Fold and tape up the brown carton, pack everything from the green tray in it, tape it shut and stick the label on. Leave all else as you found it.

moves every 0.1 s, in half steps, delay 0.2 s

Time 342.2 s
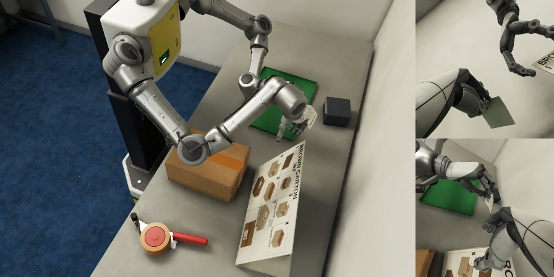C553 R574737433481597484574524563070t512508634i524594635m506594635r489594631e490718404 L591739469577550460456587523000t518452632i524443635m506437634r489445630e561727580

L480498489t499478490
Lt499477489i499520491
Lt498477489i503521491m500504499
Lt498476488i500522489
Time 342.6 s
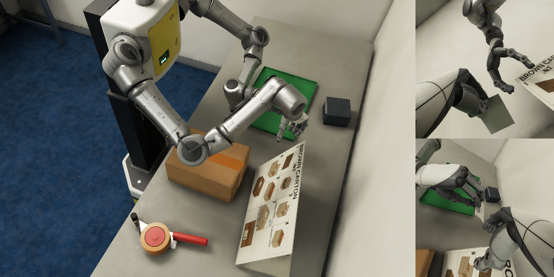C553 R574737433482597484574524563070t512508634i524594635m506594635r489594631e490718404 L578738460577550460456587523000t518452632i518442635m506440633r489446629e557732569

Lt498475487i496521490m500508496
Lt498474487r500501500 B498498500
Lt498473486m499509495 B492494500
Lt499472485m499510495 B483487500
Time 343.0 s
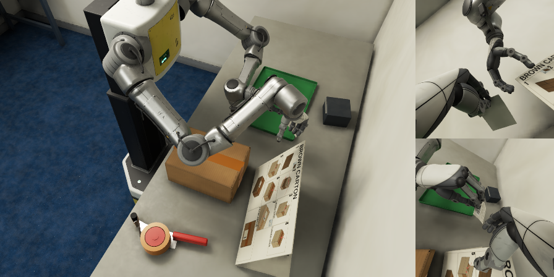C553 R574737433481597484574524563070t512508634i524594635m506594635r489594631e490718404 L578738460577550460456586523000t518452632i526443635m507438634r489447629e557732569

Lt499471484r500501500 B474480500
Lt499470484i493520490m499511495 B466473500
Lt499470483i493521489m499512494r500502499 B459468500
Lt499469483i493522489 B454464501
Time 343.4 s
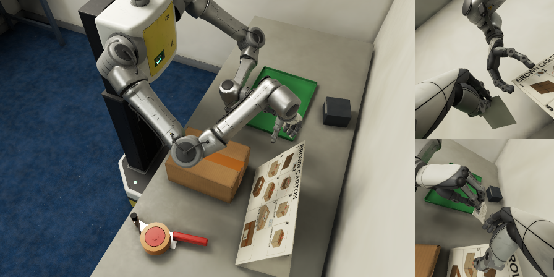C553 R569737432481597484574525563070t512508634i524594635m506594635r489594631e481718402 L573739459576550460455586523000t518452632i527443635m507438634r489447629e549732567

Lt499468482i493523488 B451462501
Lt499468482i494524488 B449461500
Lt499468482m498512493 B448461500
Lt499468482 B450462500
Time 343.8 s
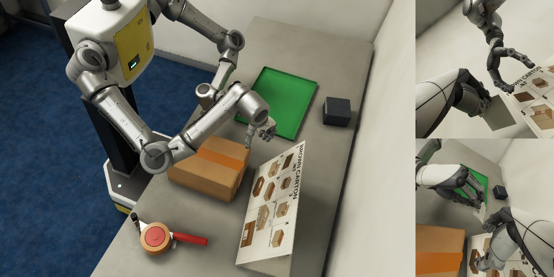C553 R541737426482597484574524563070t512508634i524594635m506594635r489594631e458718396 L546738453577550460456586523000t518451632i526443636m507439634r489449629e525732562

Lt499468482 B454464500
Lt499468482i494524487 B459467500
Lt499469482 B465473500
Lt499469482 B472479500
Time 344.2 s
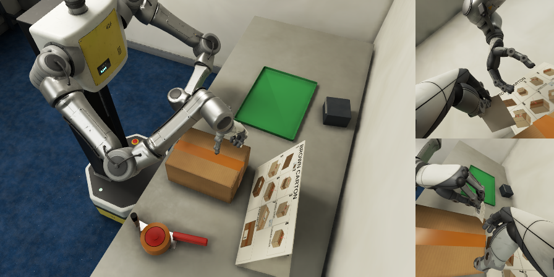C553 R514736419482597484574524563070t512508634i524594635m506594635r489594631e431718390 L519738447577550460456587523000t518452632i525443636m506439633r489449629e498732556

Lt499469482 B481485500
Lt498469482 B490492500
Lt498469483m500512493
Lt498469483
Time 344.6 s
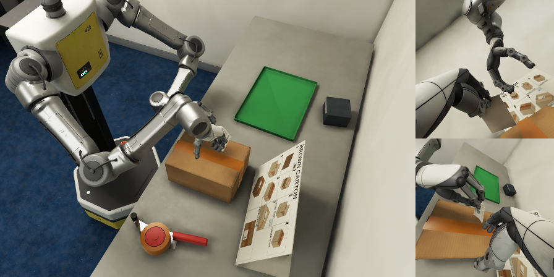C553 R499736416482597484574524563070t512508634i524594635m506594635r489594631e415718387 L503738443577550460456587523000t518452632i525443636m506439633r489449629e482732552

Lt498469483
Lt498469483
Lt498469483
Lt498469483
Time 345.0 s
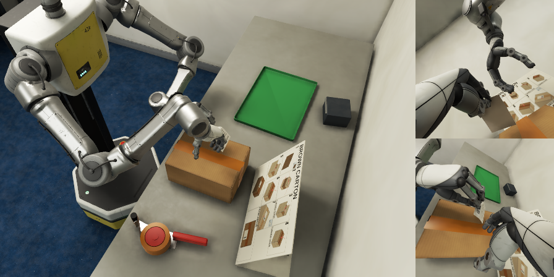C553 R499737416481597484574524563070t512508634i524594635m506594635r489594631e414718387 L503739443577550460455586523000t518452632i525443636m506439633r489449629e481732552

Lt497470483m500513493
Lt497470483
Lt497470484
Lt497470484
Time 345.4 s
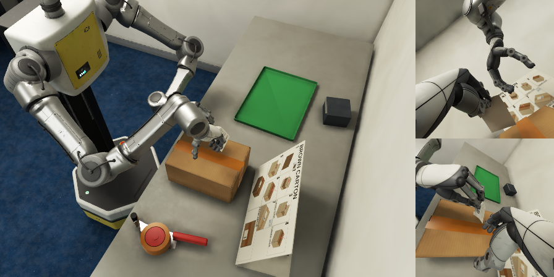C553 R498737415482597484574524563070t512508634i524594635m506594635r489594631e414718386 L503738443577550460456586523000t518452632i525443636m506439633r489449629e481732552

L495514506t497470484
L493542511t497470484
R502516506 L489554514501500502500t497470484
R510548514 L487548512501500504500t497470484e488516508
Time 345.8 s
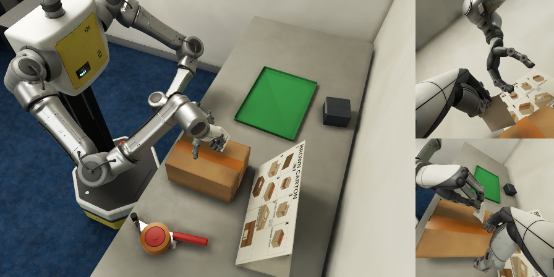C553 R498737416482597484574524563070t512508634i524594635m506594635r489594631e414718387 L503739443577550460456587523000t518452632i525443636m508439633r489449629e481733552

R516566526500498500500 L484540511504500507500t497470484e491510505
R522564539 L484534509505500511500t497470484e491512505
R524548553 L481532508506500515500t497470484m498513492e491512505
R526530561 L481532508509500516500t496470484
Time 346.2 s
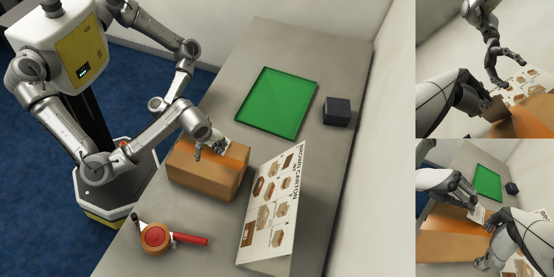C553 R500744417481597484574524563070t512508634i524594635m506594635r489594631e414721389 L501750445576552461454585524000t518452632i525443636m508439633r489449629e478737554

R522522554 L484532509510500518500t497470484
R513526538 L485530506511500522500t497470484
R504530522 L488522503510500518500t497470484
R498530509 L492512502t497470484
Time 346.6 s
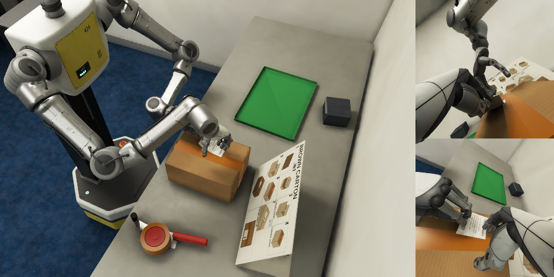C553 R506754430481597484573525564070t512508634i524594635m506594635r489594631e419725397 L497759447568564465443577529000t518452632i525443636m507439633r489449629e475740555

R499526502 Lt497470484r500503499
R501526502 Lt497470484
R499520502 Lt497469484
R496518499 Lt497470484r500504498
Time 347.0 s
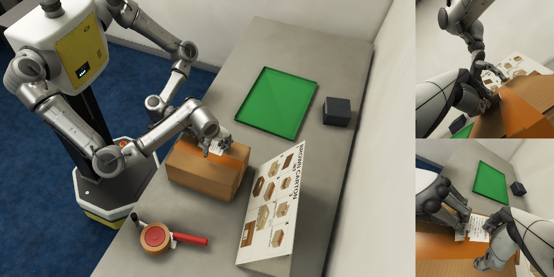C553 R507760433481597484573525564070t512508634i524594635m506594635r489594631e419727400 L495761448563570467438571533000t518452632i526443636m506440632r489447629e475741556

Ri501504501 Lt497470483m499511494r500505498
Ri501505501 Lt497469483
Lt497469483r501506497
Ri501506500 L500500500500500500500t497469483
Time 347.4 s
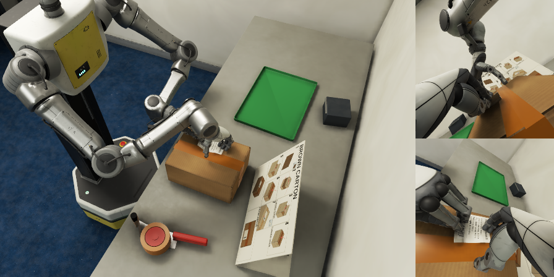C553 R508762433483597485574522564068t512508634i524590635m506593635r489594631e418728400 L494761448563570467438571532000t518452632i526442636m506441632r488447630e475741556

Ri501507500 Lt497469483
Ri501508500 Lt497469483
Lt497469483r500507496
Ri500509500 Lt497469483m500509495
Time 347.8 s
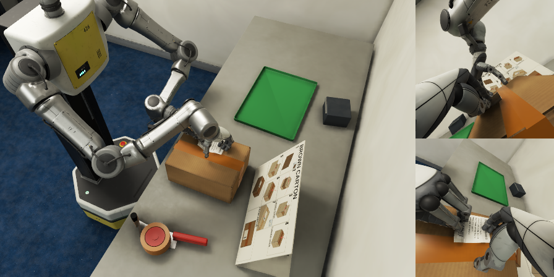C553 R508762433483598486574522564068t512508634i525590635m506593635r489594631e418729400 L495761448563570467438571532000t518453633i525442636m505442631r489447630e475741556

Ri500510500 Lt497469483
Lt497469483
Ri500511501 Lt497469483
Ri500512501 L500500500501500502500t497477489i496518492m500507496r500505497
L502500499508500512500t499493497i499505498m500502499r500502499
Ri500513499 L506502498513500523500t500501500i499500500m500499500r500499500
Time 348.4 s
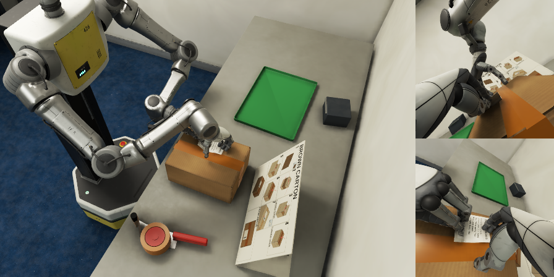C553 R508762433483598486574522564068t512508634i525591636m506594635r489594631e418729400 L495761448563570467437571532000t518453633i526442636m505442631r489447630e475741556

L506500498515500529500i497499500
Ri501513498 L506498498517500528500i499499500m500498500r500499500e513484488
L507496496516498526500t500499499m500498500r500499500
Ri501513499 L507496496514498527500t500502499i499497499m500496500r500497500
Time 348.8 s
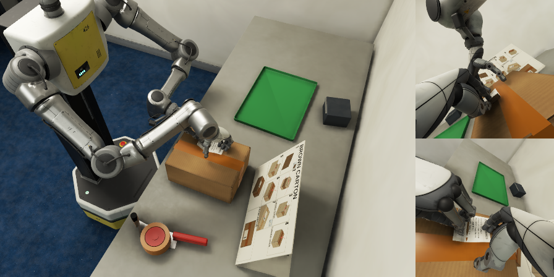C553 R507762433483598486574522564069t512508634i525592636m506594635r489594631e418729400 L495762448549583474427556538000t518456633i526441636m505441631r489445630e476740556

Ri501513499 L506496498514500527500t499508500i500491499m500492502r500491500e514480485
Ri500514499 L500496500513500523500t498511501i500490499m501491503r500489501
Ri500514499 L489494505506500515500t498512502i499494500
L475492514501500504500t498511502i499499501m501497502r500496501
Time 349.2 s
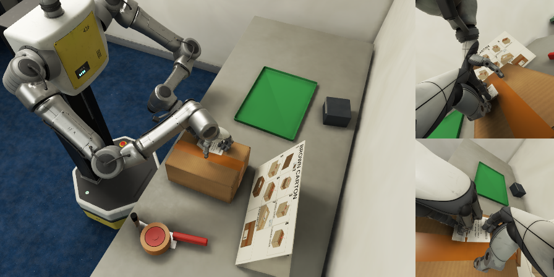C553 R507762433483598486573522564069t512508634i525592635m506594635r489594631e418729400 L495762448532594484417535543008t517459632i526434635m505435633r488438630e478736553

Ri499515499 L463490517497500497500t498512502i499502501m501500501
L460488518495500489500t498512502i500502500m500501501r500499500e494508508
Ri498513499 L459488516490502480500t498512501m500502500
Ri497511499 L459490516486500473500t499506501
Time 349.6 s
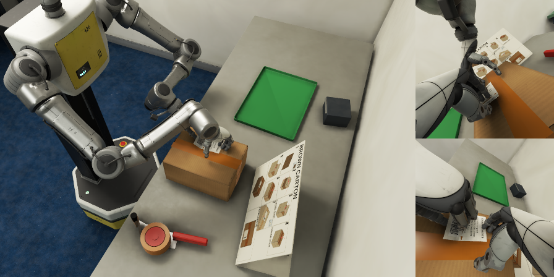C553 R508762433483598486573522565070t512508634i527594635m506594635r489594631e418729400 L492762450529595485416532543017t516463634i525431636m506430635r488433631e478737553

Ri497508499 L467498514485500469500t501496500
Ri498504499 L470500513484500467500t501493499
Ri498502499 L473504514482500468500e484518511
Ri498499500 L472508512483500472500e488514510
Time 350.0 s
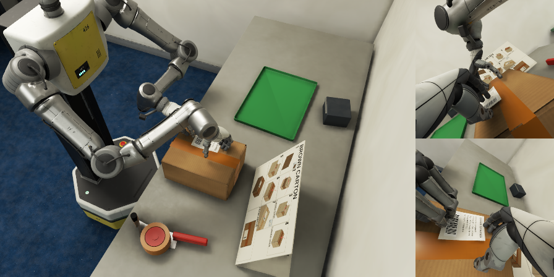C553 R507762433484598486573521565074t512508634i525602635m506594635r489594631e418729400 L484760453545586477424551540023t515472635i525433635m506432635r488432631e475741555

Ri498497501 L479520508490500480500t500499500
Ri498496501 L490524503495500489500
Ri498494501 L498514501
Ri499493501 L500508500t499504501
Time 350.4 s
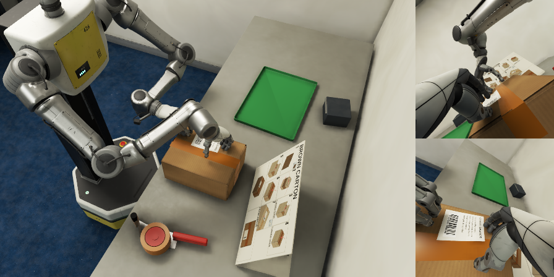C553 R508762434484598486573521565074t512508634i525602634m506594635r489594631e418729400 L479762455562572468436570533016t516465634i525433635m506432635r488432631e471745557

Ri499492501 Lt499506502
Ri499491501 Lt499507502
R490514495i499489501 Lt498509502
R475512501i499488501 Lt498510502
R461512508i500487501 Lt498511502
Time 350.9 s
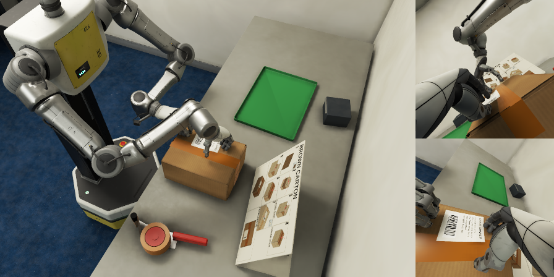C553 R508762434484598486573521564073t512508634i524601635m506594635r489594631e418729400 L479763455563571467437571532013t517461633i525433635m506432635r488432631e471745558

R451512512i501490501 Lt498512503
R450510515 Lt498512503
R453510516i502498501 Lt498513503
R453510518i502501501 Lt497514503
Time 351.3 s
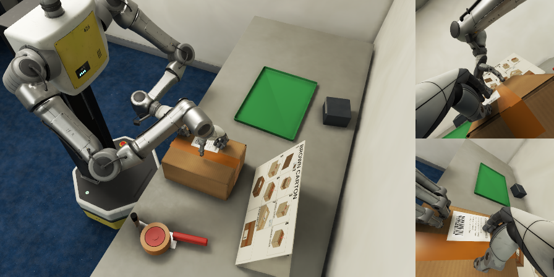C553 R502762436484598486574522564067t512508634i523589635m506594635r489594631e414732399 L479762455563571467437571532014t517462633i525433635m506432635r488432631e471745558

R453510518i502503500m501501501 Lt497515502
R453510518i502505500 Lt497516502
R453510518i502506500
R455510517i502506500 Lt497517503
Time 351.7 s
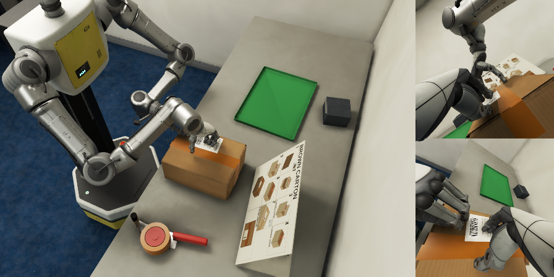C553 R493762440484598485574522563066t512508634i524586636m506593635r489594631e409736397 L479762455563571467437571532014t516462634i525433635m506432635r488432631e471745558

R470510511i502506500 Lt497517503
Ri502505500 Lt497518503
Ri502505500 Lt497519503
hold
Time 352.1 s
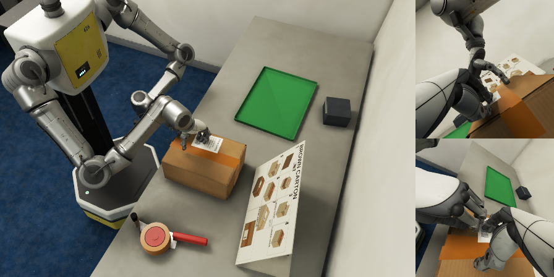C553 R485762443484598485574522563068t512508634i525591635m507593635r489594631e405739396 L479762455563571467437571532015t516463633i525433635m506432635r488432631e471745558

R496506499i501505500m501501501 L500504500t496523502i500497500m500498500r500497500
R496492499i501505500 L500490500t495527502i500494500m500494500r500494500
R496474499i501505500 L498472501t495532501i500491500m500491500r500491500
R494452495i500501500 L495452504t495533499i500490500m500490500r500490500e515484494
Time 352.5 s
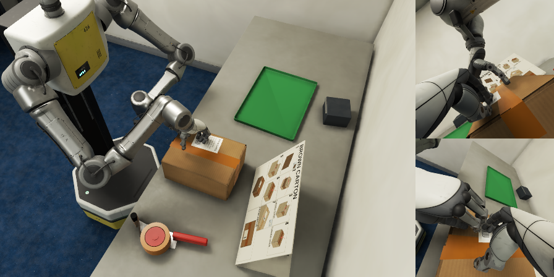C553 R485762443483597485574523564070t512508634i526593635m507594636r489594631e405739396 L479762455563571467437571532019t516466634i525431635m506431635r488430631e471745558

R490436488i499498500m499500499 L488434508t495530496i500489500m500490500r500489500e517480489
R483430472i499497500m499499499 L474420512499500498500t499510498i500489500m500489500r500489500e508490485
R476428453e496452451 L463412515t501491500i500492500m500492500r500492500e481520485
R472430441e486442438 L459410516t502485501e455544482
